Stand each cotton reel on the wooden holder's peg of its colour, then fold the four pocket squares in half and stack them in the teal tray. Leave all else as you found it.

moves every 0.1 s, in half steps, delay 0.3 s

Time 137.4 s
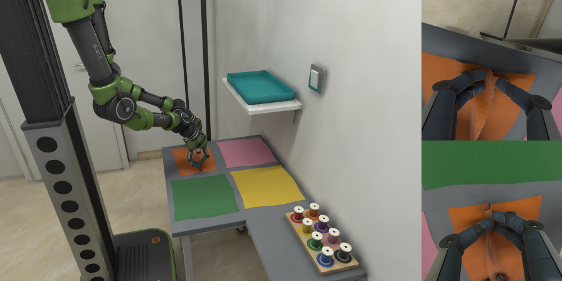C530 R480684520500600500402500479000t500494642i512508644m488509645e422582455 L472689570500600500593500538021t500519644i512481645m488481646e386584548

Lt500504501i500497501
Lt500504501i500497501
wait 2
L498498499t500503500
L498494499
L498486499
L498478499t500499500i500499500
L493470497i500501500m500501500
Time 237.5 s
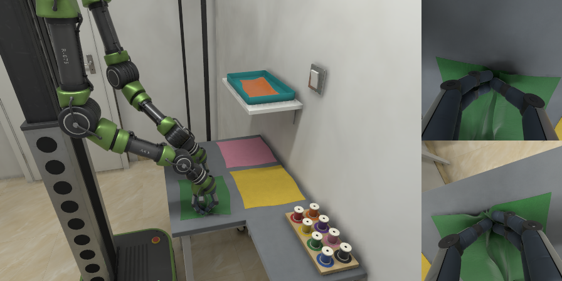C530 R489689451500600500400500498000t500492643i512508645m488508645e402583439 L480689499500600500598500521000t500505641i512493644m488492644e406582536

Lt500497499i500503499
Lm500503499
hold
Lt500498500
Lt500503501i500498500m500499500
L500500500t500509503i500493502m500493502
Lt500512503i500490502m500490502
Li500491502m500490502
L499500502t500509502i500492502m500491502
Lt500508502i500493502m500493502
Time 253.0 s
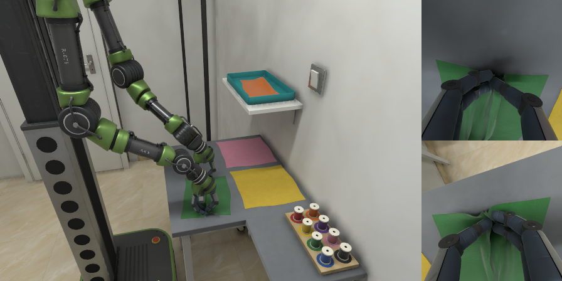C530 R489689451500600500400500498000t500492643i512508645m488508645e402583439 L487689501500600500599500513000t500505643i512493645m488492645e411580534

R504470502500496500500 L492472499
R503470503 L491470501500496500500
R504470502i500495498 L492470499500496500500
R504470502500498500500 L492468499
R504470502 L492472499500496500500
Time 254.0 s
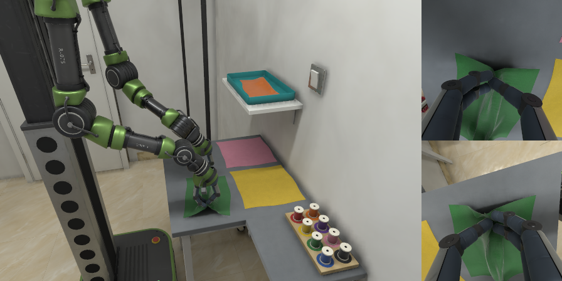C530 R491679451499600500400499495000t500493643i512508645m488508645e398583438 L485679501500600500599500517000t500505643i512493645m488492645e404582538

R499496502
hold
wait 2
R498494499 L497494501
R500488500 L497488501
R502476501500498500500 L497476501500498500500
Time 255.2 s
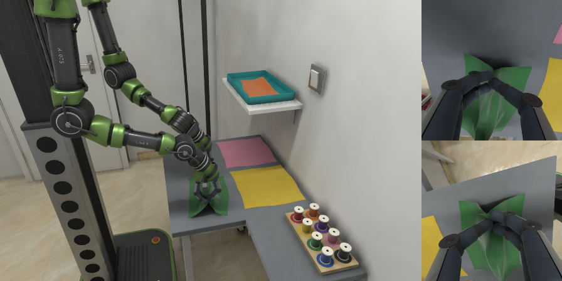C530 R492674451499600500400499494000t500493643i512508645m488508645e397583438 L485674501500600500598500519000t500505643i512493645m488492645e402583540

R505440513500496500500 L498440514500494500500
R505440519 L498440521500494500500
R503436534500496500500 L497436533500492500500
R503432549500496500500 L494432550500490500500
R503432566500494500500 L494432567500490500500
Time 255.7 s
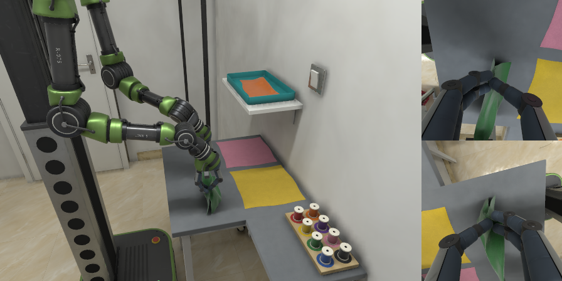C530 R493663453499600500400499492000t500493643i512508645m488508645e394582438 L485663503500600500597500523000t500505643i512493645m488492645e398583542

R500434578 L493434578500490500500
R499438584500494500500 L495440585500490500500
R498440588 L494442586500490500500
R498442586500494500500 L494442586502490501500
R498442586 L494442586502490501500
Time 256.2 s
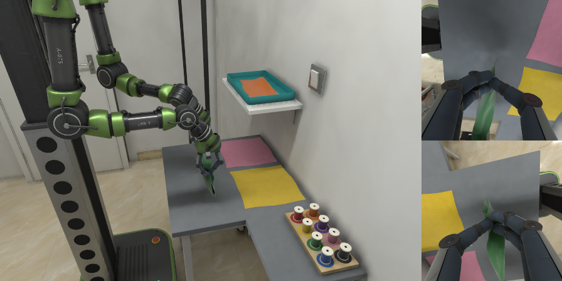C530 R494650463500600500401500489000t500493643i512508645m488508645e395582435 L485650513500600500596500529000t500505643i512493645m488492645e392584546

R498440586500494500500 L494440586502490501500
R498438586 L495440585500490500500
R499436584502494501500 L496436583501490498500
R502432579 L499432580501490498500
R504426573502496501500 L501426574502490501500
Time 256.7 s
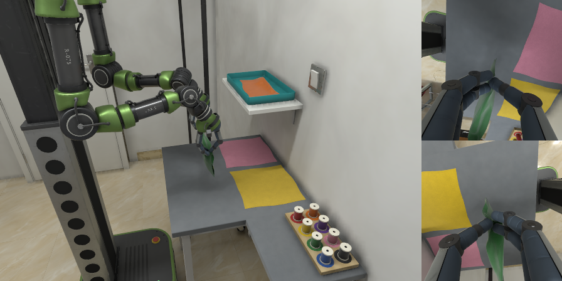C530 R494639480500600499401500485000t500493643i512508645m488508645e401583434 L484639530500600500594500535000t500505643i512493645m488492645e385584549

R505422570500496500500 L502422568502492501500
R508416564 L506416563
R510414558500496500500 L506414557500496500500
R511410550 L511410552500496500500
R513408547 L513408547
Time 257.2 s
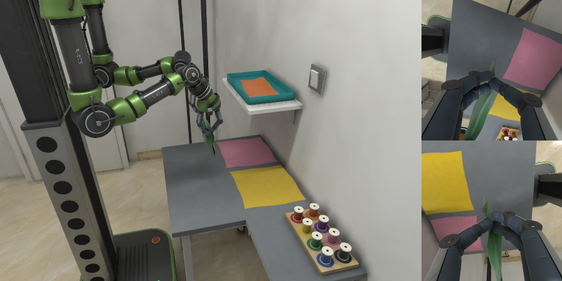C530 R495625495500600500402500482000t500493642i512508645m488508645e410584439 L484625545500600500591500541000t500505643i512493645m488492645e384584549

R513406542500498500500 L514406543500496500500
R515404541 L513406540
R516404539500498500500 L515404541502496501500
R518404540 L518404540
R523406538500496500500 L523406538502496501500
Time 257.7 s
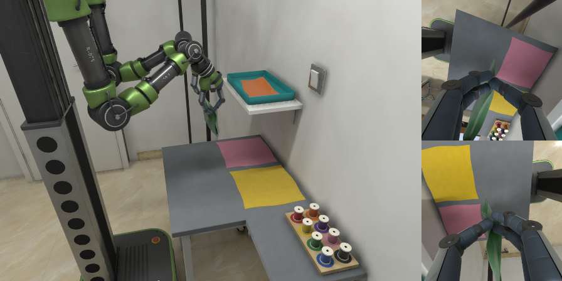C530 R497610505500600500402500481000t500493642i512508645m488508645e420584447 L487610554500600500590500543000t500505643i512493645m488492645e390584548

R528410536 L526410535
R533420529 L531418528500498500500
R536430524 L536428524
R538438518 L540436519
R541442515 L543442516500502500500
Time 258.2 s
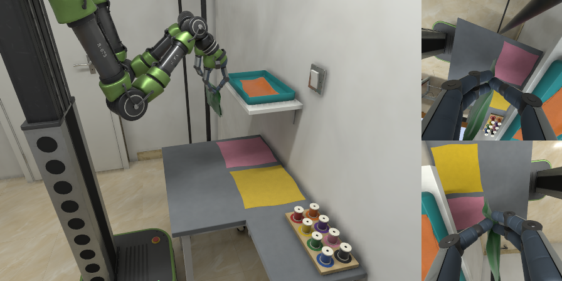C530 R503590513500600500402500479000t500493642i512508645m488508645e431581458 L491590563500600500589500545000t500505643i512493645m488492645e403583549

R547444513 L545444512
R547448511 L547448511
R548452509 L546452509
R543458507 L543458507
R533468505 L533466505
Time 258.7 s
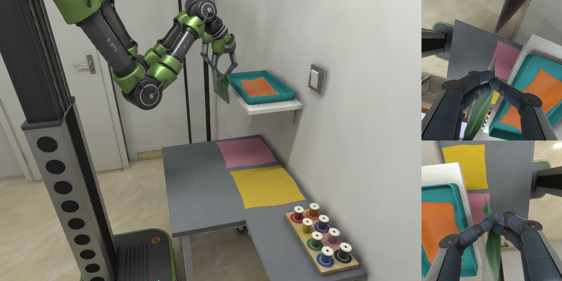C530 R511578517500600499402500479000t500493642i512508645m488508645e441576467 L500578567500600500589500545000t500505643i512493645m488492645e418579551

R521476502 L523476503
hold
R503492499
L498496499
hold
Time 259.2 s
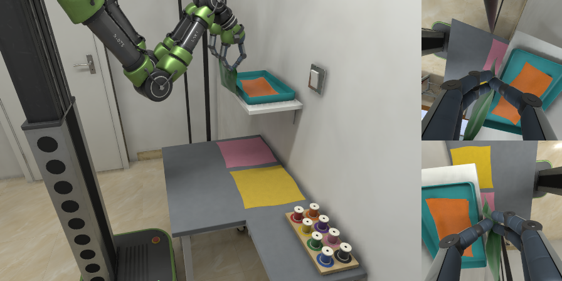C530 R518571519500600499402500479000t500493642i512508645m488508645e450571472 L507571568500600500589500545000t500505643i512493645m488492645e429575553

hold
hold
hold
hold
L497498497
R495498496 L495498496
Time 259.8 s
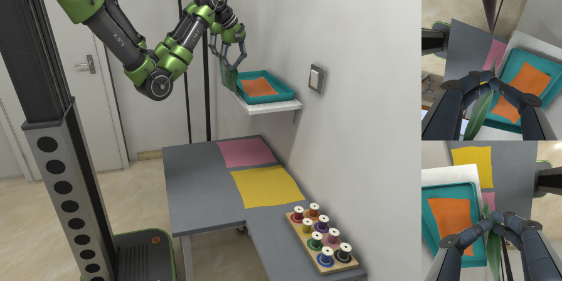C530 R519571519500600500402500479000t500493642i512508645m488508645e450570472 L508571568500600500589500545000t500505643i512493645m488492645e430574553

hold
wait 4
R501502498 L501500498
R504504500 L504502500
R513508501 L513504501
R518510503 L519506501
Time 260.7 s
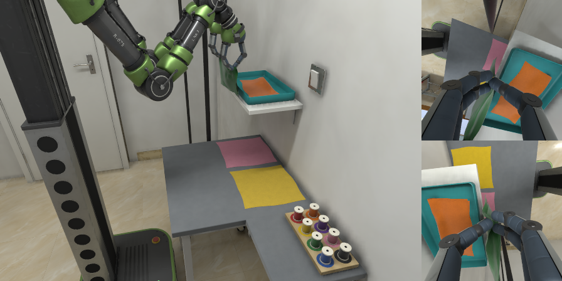C530 R519571518500600500402500479000t500493642i512508645m488508645e450570472 L507571568500600500589500545000t500505643i512493645m488492645e430575553

R526514505 L526510505
R532516507 L533512505
R534516506 L536512507501502498500
R536516507 L538512507
R537514505 L540512508
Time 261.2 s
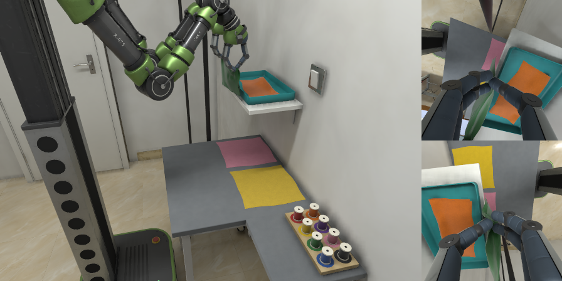C530 R521572519500600500402500479000t500493642i512508645m488508645e451570472 L510572569500600500589500545000t500505643i512493645m488492645e431574553

R536514507 L540514508500502500500
R538514507 L543514507
R538514507 L541514506500502500500
R536514507 L543512507
R536514507 L540514508501502498500
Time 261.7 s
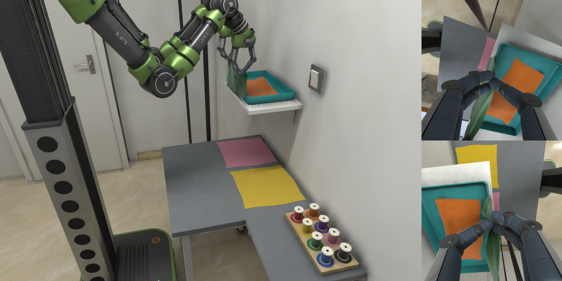C530 R529576521500600499402500479000t500493642i512508645m488508645e454568473 L518575570500600500590500544000t500505643i512493645m488492645e434572554

R534516506 L540516508
R534520506 L538518507
R534522506 L538520507
R533522505 L538522507500502500500
R533524505 L538522507
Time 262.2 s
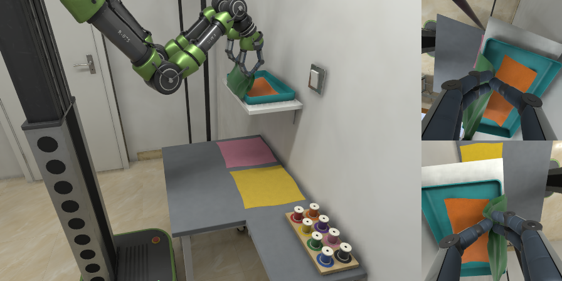C530 R536579522500600499402500479000t500493642i512508645m488508645e458565474 L526577572500600500590500543000t500505643i512493645m488492645e439569555

R533524505 L538522507
R533524505 L536522507
R533524505 L536522507501502498500
R528524505 L534520506
R526522505 L533520505
